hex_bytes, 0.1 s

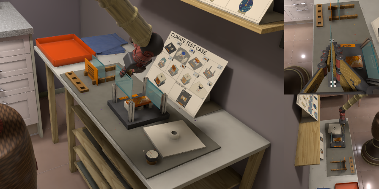R -30 615 1178, -34 73 59, 87 0 49, 2. Camera 836, 4 52 86, 100 -7 0

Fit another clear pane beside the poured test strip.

7E77FD8147F67FE80AFFF
